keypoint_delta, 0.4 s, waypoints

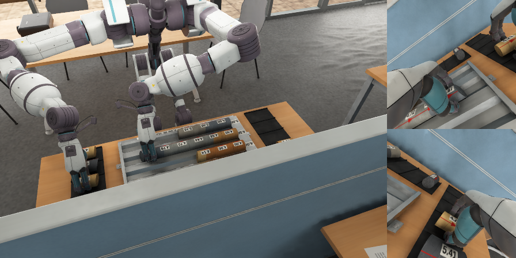R -420 839 568, 2 99 -10, 28 -10 -95, 47, tips 21 25 153, 30 92 155, 6 93 155. L -197 838 700, 1 100 -9, -30 9 95, 41, tips 22 -28 153, 30 -89 155, 6 -90 154. Base. Camera 873, -1 71 71, 100 1 0

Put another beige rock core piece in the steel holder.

R500502500505498483495502517t501512499i500492499m500495499 L500502501499501502504499494t500501500i500499500m500499500 B500500500
